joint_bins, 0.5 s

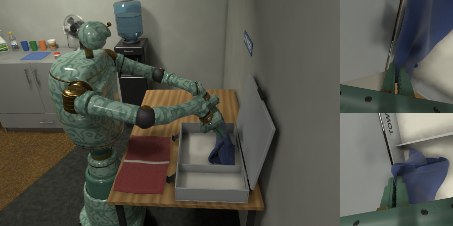R joints 86 16 -95 63 -146 69 -48, 690 -118 198, 60 -3 -80, -80 0 -60, 4. L joints 71 11 -67 62 57 -79 -17, 685 77 195, 61 -3 -79, -79 -1 -61, 7. Torso joints 389. Base. Camera 561 -1223 997, -10 85 -52, 100 9 -5

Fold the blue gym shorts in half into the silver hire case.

123 134 124 142 124 131 136 13 119 133 127 140 129 122 136 10 128 128 128 128
